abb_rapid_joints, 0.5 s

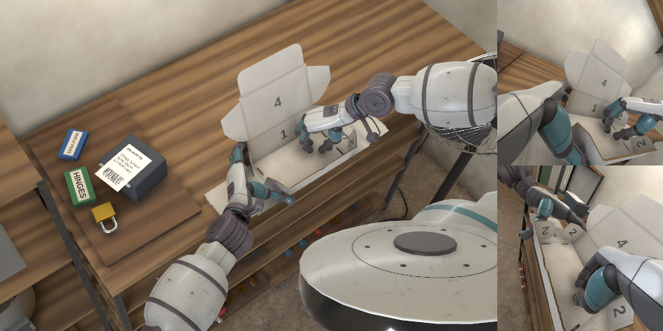R joints 43 87 -60 109 92 -27 -23, 519 -475 883, 0 0 -100, 81 58 0, 13, tips 21 42 152, 29 73 154, 6 77 154. L joints 48 17 -75 99 0 -27 112, 535 -326 896, -10 -90 -42, -99 13 -4, 119, tips 19 34 139, 30 -155 133, 5 -139 148. Torso joints 539. Base. Camera 26 310 2158, 37 -40 -84, -68 -74 5
T_ROB_R: MoveAbsJ [43.5,87.4,-60.2,109.2,91.8,-27.0,-22.7], vmax, fine, tool0;
T_ROB_R: g_MoveTo 13.0;
T_ROB_R: Set_thumb [21.5,41.9,152.3];
T_ROB_R: Set_index [29.4,73.4,153.8];
T_ROB_R: Set_middle [5.9,77.3,154.3];
T_ROB_L: MoveAbsJ [47.7,16.6,-74.6,99.3,0.3,-26.5,111.9], vmax, fine, tool0;
T_ROB_L: g_MoveTo 119.0;
T_ROB_L: Set_thumb [18.6,33.7,138.6];
T_ROB_L: Set_index [29.7,-155.2,132.9];
T_ROB_L: Set_middle [5.3,-138.6,148.2];
Set_torso [539.3];
Set_base [0.0,0.0,0.0];

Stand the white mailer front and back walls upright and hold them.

T_ROB_R: MoveAbsJ [43.3,87.2,-60.4,108.9,91.7,-26.7,-22.8], vmax, fine, tool0;
T_ROB_R: g_MoveTo 18.3;
T_ROB_R: Set_thumb [21.9,38.9,153.2];
T_ROB_R: Set_index [29.4,77.4,155.0];
T_ROB_R: Set_middle [5.8,77.9,154.6];
T_ROB_L: MoveAbsJ [47.8,16.3,-74.4,99.5,0.3,-27.2,111.9], vmax, fine, tool0;
T_ROB_L: Set_thumb [21.5,34.5,138.4];
T_ROB_L: Set_index [29.7,-155.3,132.8];
T_ROB_L: Set_middle [5.4,-137.4,149.2];
Set_base [-0.1,0.1,0.0];
